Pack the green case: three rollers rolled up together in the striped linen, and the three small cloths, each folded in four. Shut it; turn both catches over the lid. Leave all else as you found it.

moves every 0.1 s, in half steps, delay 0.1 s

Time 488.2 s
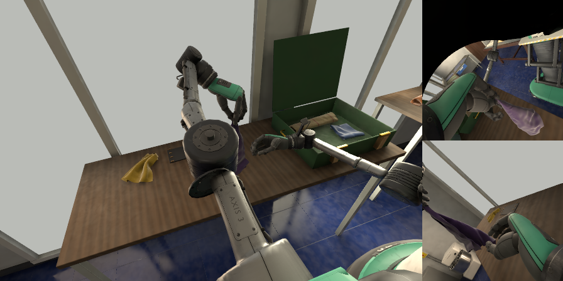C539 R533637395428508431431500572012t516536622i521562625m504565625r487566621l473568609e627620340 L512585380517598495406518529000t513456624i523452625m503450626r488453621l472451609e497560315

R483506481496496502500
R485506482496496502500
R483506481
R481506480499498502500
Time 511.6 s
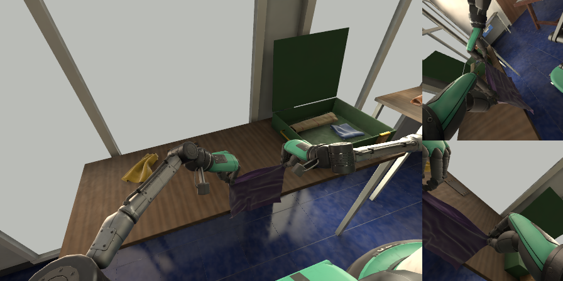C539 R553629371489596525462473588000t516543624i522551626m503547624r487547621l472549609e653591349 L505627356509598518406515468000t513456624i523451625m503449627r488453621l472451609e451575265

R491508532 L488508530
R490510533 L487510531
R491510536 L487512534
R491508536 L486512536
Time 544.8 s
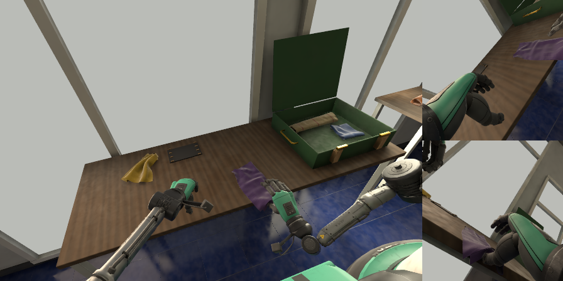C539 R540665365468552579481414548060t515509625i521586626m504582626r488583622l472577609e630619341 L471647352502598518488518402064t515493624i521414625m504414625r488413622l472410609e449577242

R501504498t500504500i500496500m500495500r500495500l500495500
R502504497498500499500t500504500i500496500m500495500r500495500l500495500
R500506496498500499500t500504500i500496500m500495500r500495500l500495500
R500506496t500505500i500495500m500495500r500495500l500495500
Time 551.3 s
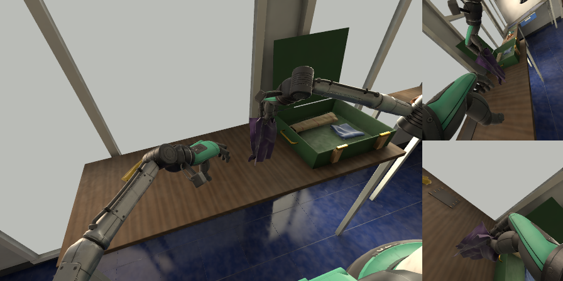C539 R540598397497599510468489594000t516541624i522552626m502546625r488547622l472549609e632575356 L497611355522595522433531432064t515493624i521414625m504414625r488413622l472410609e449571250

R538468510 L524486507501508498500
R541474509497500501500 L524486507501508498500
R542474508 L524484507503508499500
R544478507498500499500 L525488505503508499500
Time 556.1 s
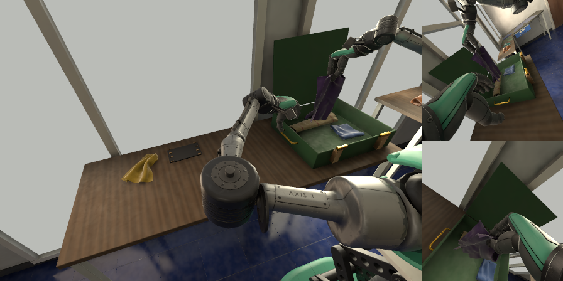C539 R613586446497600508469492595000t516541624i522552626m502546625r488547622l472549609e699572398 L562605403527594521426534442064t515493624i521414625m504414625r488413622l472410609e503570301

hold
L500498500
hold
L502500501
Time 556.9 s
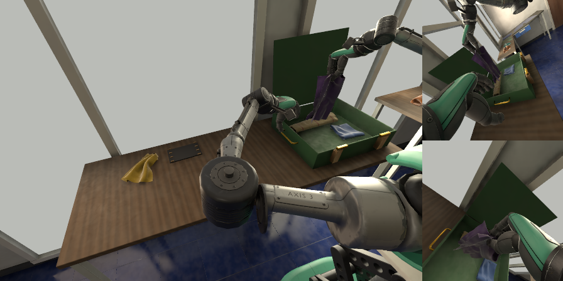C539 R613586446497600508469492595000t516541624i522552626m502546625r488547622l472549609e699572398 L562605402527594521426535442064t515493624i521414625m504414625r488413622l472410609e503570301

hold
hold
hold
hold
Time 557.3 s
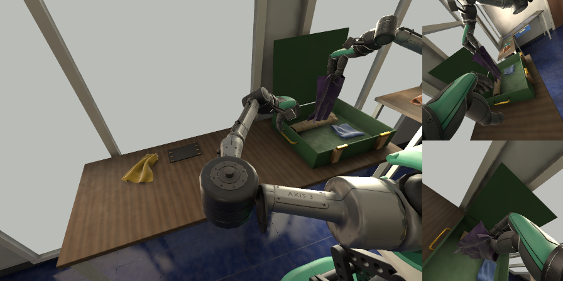C539 R613586446497600508469492595000t516541624i522552626m502546625r488547622l472549609e699572398 L562605402527594521426535442064t515493624i521414625m504414625r488413622l472410609e503570301

hold
hold
hold
hold
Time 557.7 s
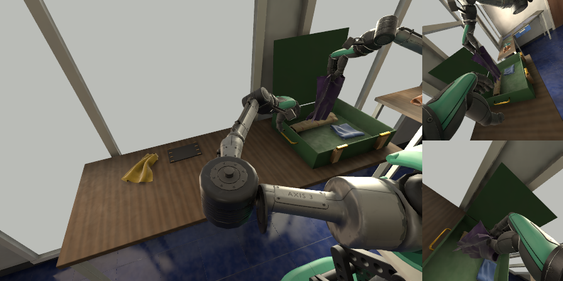C539 R613586446497600508469492595000t516541624i522552626m502546625r488547622l472549609e699572398 L562605402527594521426535442064t515493624i521414625m504414625r488413622l472410609e503570301

hold
hold
hold
hold
hold
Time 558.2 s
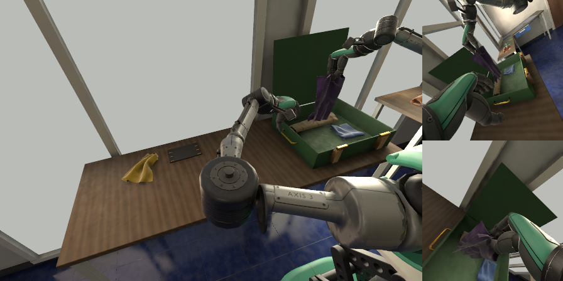C539 R613586446497600508469492595000t516541624i522552626m502546625r488547622l472549609e699572398 L562605402527594521426535442064t515493624i521414625m504414625r488413622l472410609e503570301

hold
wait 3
R498502503502500501500
R496504511
R492508518504500500500
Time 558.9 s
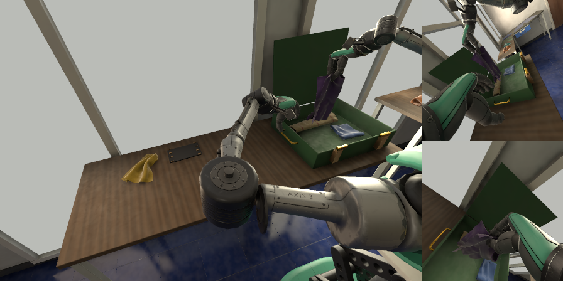C539 R612587446497600509469491595000t516541624i522552626m502546625r488547622l472549609e699572398 L562605402527594521426535442064t515493624i521414625m504414625r488413622l472410609e503570301

R492512523506500501500
R489514524506500501500
R490514526505500503500
R490512526507500504500
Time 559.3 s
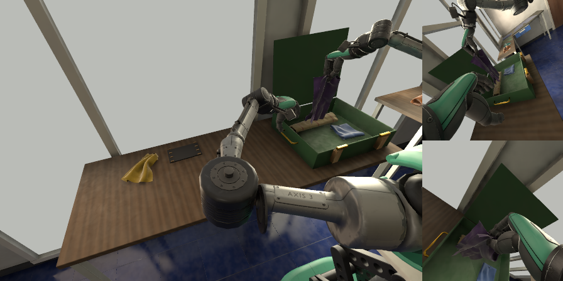C539 R611589450497599512469488594000t516541624i522552626m502546625r488547622l472549609e698573398 L562605402527594521426535442064t515493624i521414625m504414625r488413622l472410609e503570301

R491512525507500504500
R489510524508500502500
R488512525506500501500
R488512525506500501500
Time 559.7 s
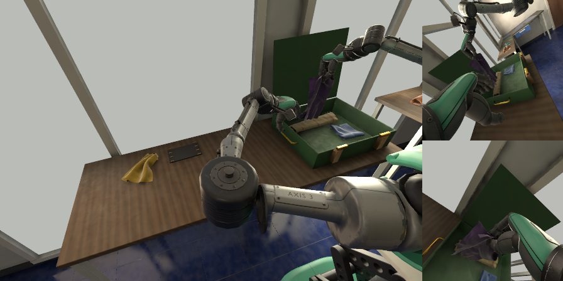C539 R608591456495598517469482593000t516541624i522552626m502546625r488547622l472549609e695575399 L562605402527594521426535442064t515493624i521414625m504414625r488413622l472410609e503570301

R490514526508500502500
R491512525508500502500
R491514525507500504500
R492516523507500504500
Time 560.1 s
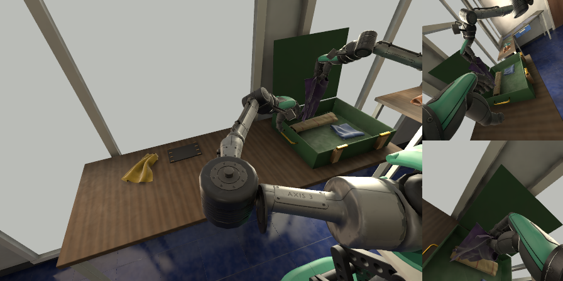C539 R606594461494598521469478593000t516541624i522552626m502546625r488547622l472549609e694576399 L562605402527594521426535442064t515493624i521414625m504414625r488413622l472410609e503570301

R492518523508500502500
R493518521508502502500
R493518521508502502500
R493522521508500502500
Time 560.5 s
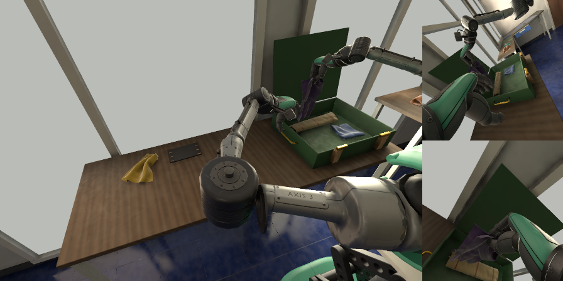C539 R604597466492596525470474592000t516541625i522552626m502546625r488547622l472549609e693579399 L562605402527594521426535442064t515493624i521414625m504414625r488413622l472410609e503570301

R494522522510500503500e500506500
R495522520510500503500
R494518519509500505500
R495518518507500504500
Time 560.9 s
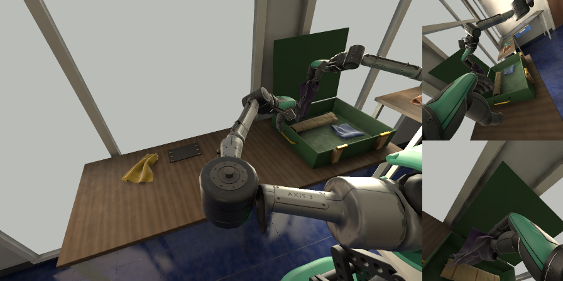C539 R603602471490594531470467590000t516541625i522552626m502546625r488547622l472549609e692581399 L562605402527594521426535442064t515493624i521414625m504414625r488413622l472410609e503570301

R496516516506500501500
R496514511504500500500
R496508507503500502500
R498504503
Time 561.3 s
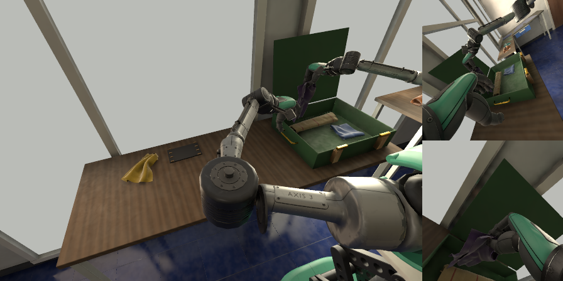C539 R602605474489593535471464588000t516541625i522552626m502546625r488547622l472549609e691582399 L562605402527594521426535442064t515493624i521414625m504414625r488413622l472410609e503570301

hold
hold
hold
hold
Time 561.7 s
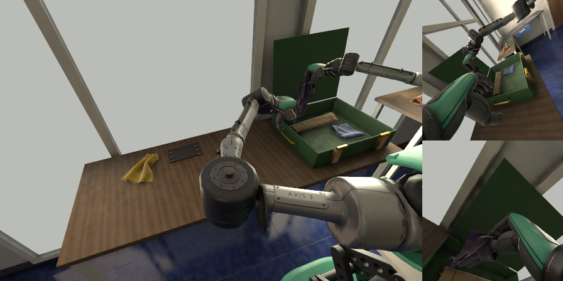C539 R601606474488593535471463588000t516541625i522552626m502546625r488547622l472549609e691583399 L562605402527594521426535442064t515493624i521414625m504414625r488413622l472410609e503570301

hold
R501504498
R501508498
R502516497
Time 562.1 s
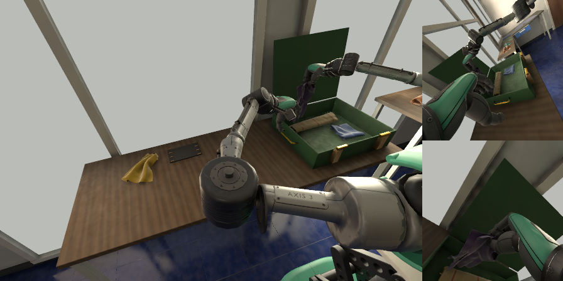C539 R601606474488593535471463588000t516541625i522552626m502546625r488547622l472549609e691583399 L562605402527594521426535442064t515493624i521414625m504414625r488413622l472410609e503570301

R503520495
R503522490
R503520486
R505514482
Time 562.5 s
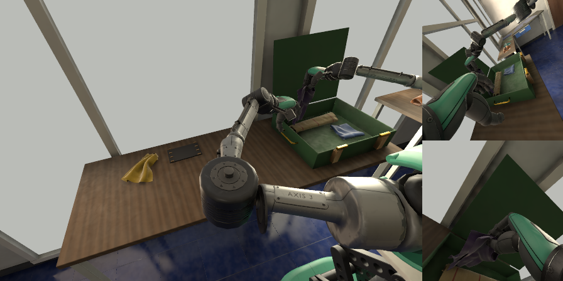C539 R602610473488593535471463588000t516541625i522552626m502546625r488547622l472549609e692585398 L562605402527594521426535442064t515493624i521414625m504414625r488413622l472410609e503570301

R507510479498500499500
R507508479
R508506477497500498500
R508506477
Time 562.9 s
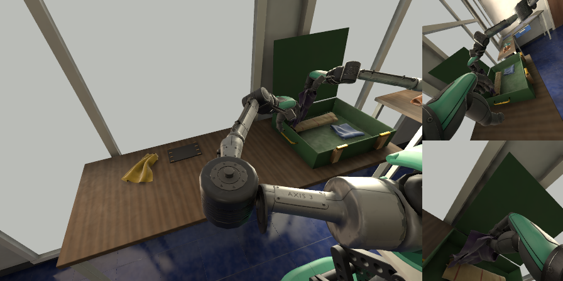C539 R603612469488593535471463588000t516541625i522552626m502546625r488547622l472549609e696587398 L562605402527594521426535442064t515493624i521414625m504414625r488413622l472410609e503570301

R507504479
R506506478498500499500
R507506479497500498500
R506508478
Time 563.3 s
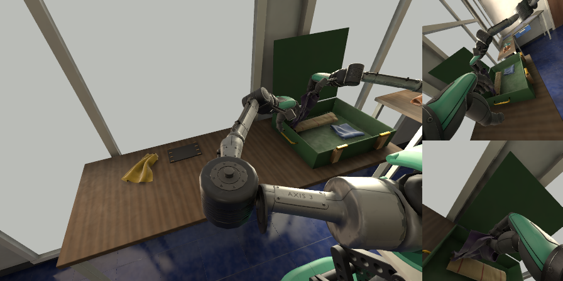C539 R604613465489594534471465589000t516541625i522552626m502546625r488547622l472549609e697587397 L562605402527594521426535442064t515493624i521414625m504414625r488413622l472410609e503570301

R506510478496500500500e514498496
R506512478
R505512480497500498500
R505514480497500498500
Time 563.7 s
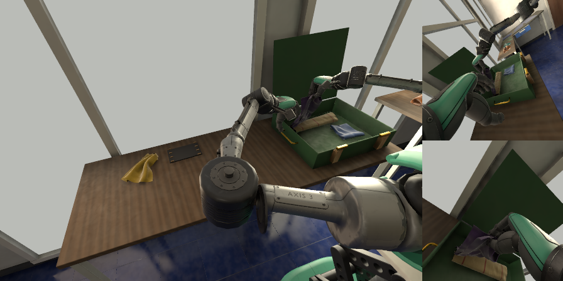C539 R606616460489594531471467590000t516541625i522552626m502546625r488547622l472549609e700587396 L562605402527594521426535442064t515493624i521414625m504414625r488413622l472410609e503570301

R503512479
R505512480496500500500
R502512480
R504512481497500498500
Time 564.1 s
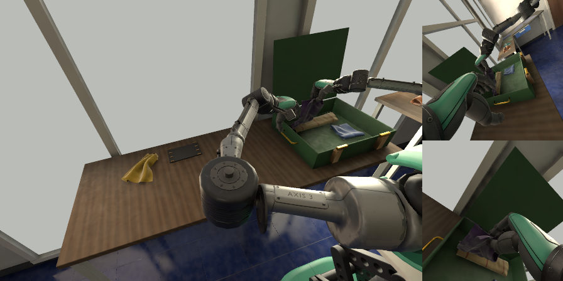C539 R607618456490595529470470591000t516541625i522552626m502546625r488547622l472549609e702589396 L562605402527594521426535442064t515493624i521414625m504414625r488413622l472410609e503570301

R505514480
R505514480498500499500
R504514481497500501500
R504514481497500498500
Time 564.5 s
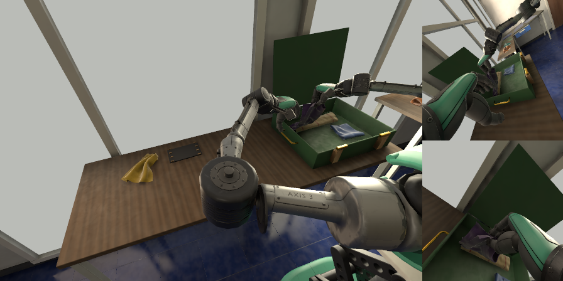C539 R607621452491596528470471591000t516541625i522552626m502546625r488547622l472549609e703590395 L562605402527594521426535442064t515493624i521414625m504414625r488413622l472410609e503570301

R504514481497500498500
R504516481
R504516481498500499500
R504514481498500499500
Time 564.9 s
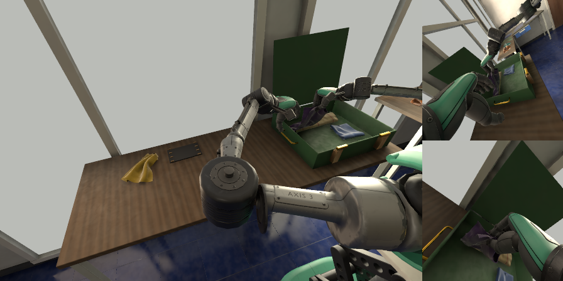C539 R608624448491596526470473591000t516541624i522552626m502546625r488547622l472549609e704591394 L562605402527594521426535442064t515493624i521414625m504414625r488413622l472410609e503570301

R504514481496500500500
R504516481
R505516482e508498498
R505514482498500499500
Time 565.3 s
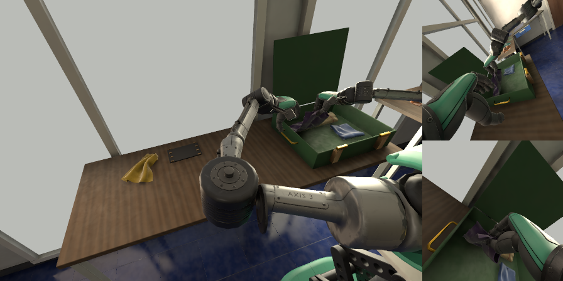C539 R609628444492597524470475592000t516541624i522552626m502546625r488547622l472549609e705592394 L562605402527594521426535442064t515493624i521414625m504414625r488413622l472410609e503570301

R503510486
R501508487
R501506491498500499500
hold
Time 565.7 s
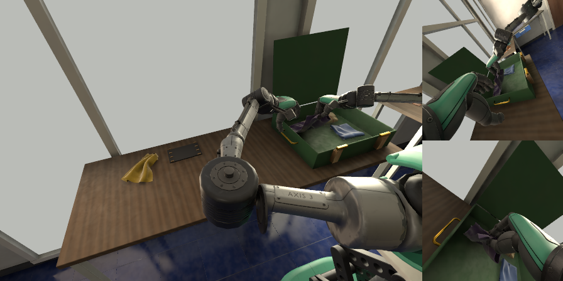C539 R609630441492597523470475592000t516541624i522552626m502546625r488547622l472549609e706592393 L562605402527594521426535442064t515493624i521414625m504414625r488413622l472410609e503570301

hold
hold
hold
hold
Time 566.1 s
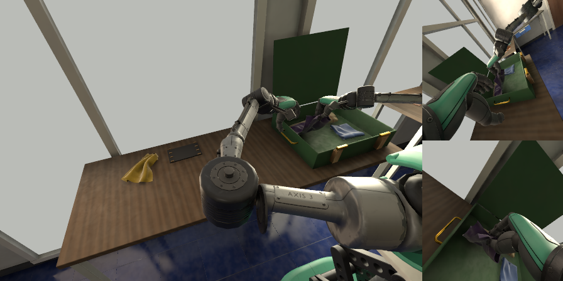C539 R610630441492597523470476592000t516541624i522552626m502546625r488547622l472549609e706592393 L562605402527594521426535442064t515493624i521414625m504414625r488413622l472410609e503570301

hold
R501500498
R502500497
R502502492
R504504489
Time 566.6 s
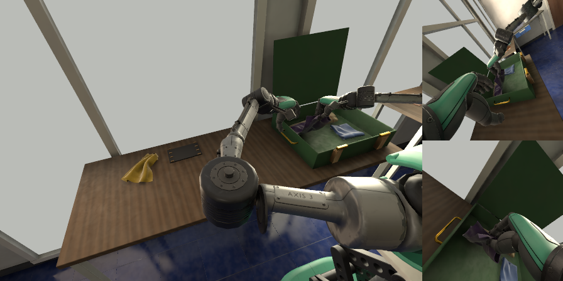C539 R610630441492597523470476592000t516541624i522552626m502546625r488547622l472549609e706592393 L562605402527594521426535442064t515493624i521414625m504414625r488413622l472410609e503570301

R506504485
R507504483
R505504482
R505506482
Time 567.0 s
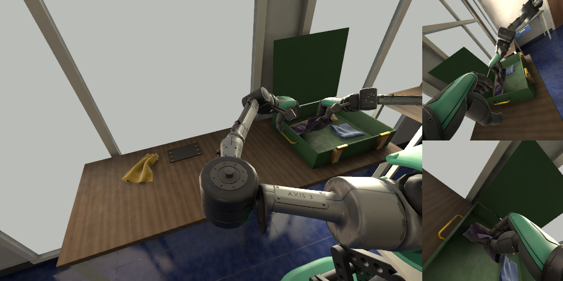C539 R611631438492597523470476592000t516541624i522552626m502546625r488547622l472549609e708593392 L562605402527594521426535442064t515493624i521414625m504414625r488413622l472410609e503570301

R505506480
R506506481
R505506482
R506506485
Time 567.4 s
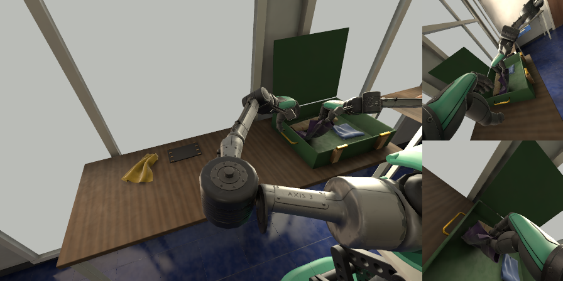C539 R612632434492597523470476592000t516541624i522552626m502546625r488547622l472549609e709594392 L562605402527594521426535442064t515493624i521414625m504414625r488413622l472410609e503570301

R505506482
R505506482
R505506482
R505506482
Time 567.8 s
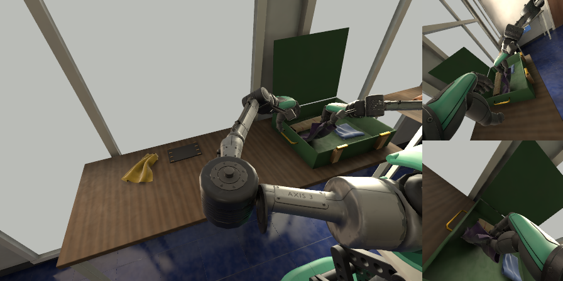C539 R613634431492597523470476592000t516541624i522552626m502546625r488547622l472549609e711594391 L562605402527594521426535442064t515493624i521414625m504414625r488413622l472410609e503570301

R505506482
R507508483
R505508482
R506506485
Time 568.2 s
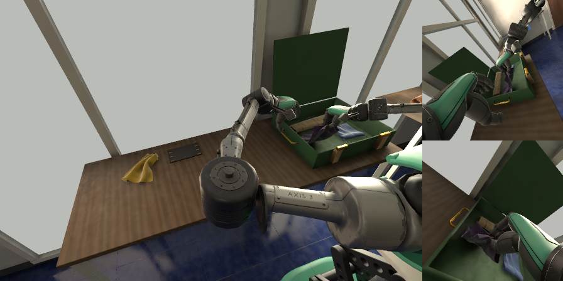C539 R614635427492597523470476592000t516541624i522552626m502546625r488547622l472549609e712595390 L562605402527594521426535442064t515493624i521414625m504414625r488413622l472410609e503570301

R503504486
R503504490
R502504492
hold
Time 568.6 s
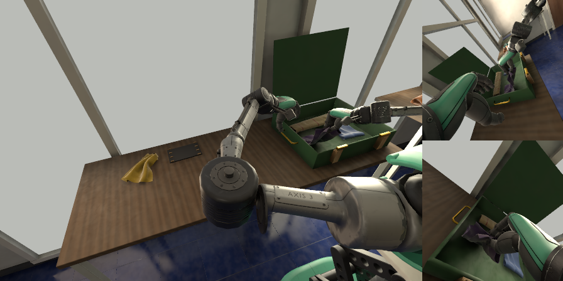C539 R615636425492597523470476592000t516541624i522552626m502546625r488547622l472549609e713596389 L562605402527594521426535442064t515493624i521414625m504414625r488413622l472410609e503570301

hold
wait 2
R500502500
R500508500498500499500
R501514498497500498500e499498502
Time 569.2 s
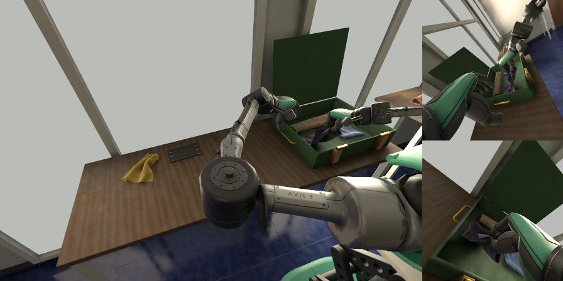C539 R615637424492597523470476592000t516541624i522552626m502546625r488547622l472549609e713596389 L562605402527594521426535442064t515493624i521414625m504414625r488413622l472410609e503570301

R501518498497500498500e499498502
R501518498497500498500
R499520497496500500500
R499520497496500500500
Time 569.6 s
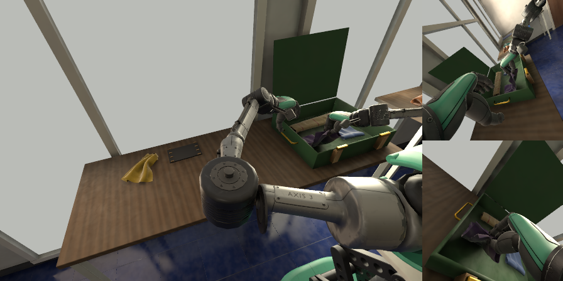C539 R615640424494598520470479593000t516541624i522552626m502546625r488547622l472549609e712596389 L562605402527594521426535442064t515493624i521414625m504414625r488413622l472410609e503570301

R501520498496500500500
R501520498495500497500
R500520500495500497500
R500518500494500499500
